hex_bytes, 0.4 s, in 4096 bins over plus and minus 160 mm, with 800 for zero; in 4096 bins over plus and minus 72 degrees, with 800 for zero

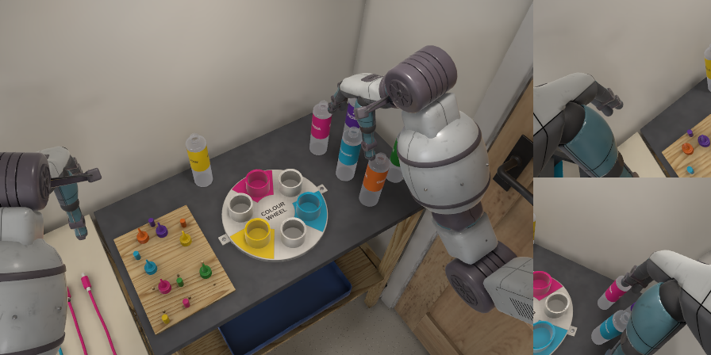R 172 710 643, 0 100 0, -37 0 93, 119, tips 21 -14 152, 34 130 154, 9 130 155. L -374 713 470, 0 100 0, 37 0 -93, 119, tips 21 14 152, 34 -130 154, 9 -130 154. Base. Camera 1757, -1 81 59, 100 1 0

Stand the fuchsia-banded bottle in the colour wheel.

8008008008008008000008008008008008008008008008008008008008008008000008008008008008008008008008006C7AF5734
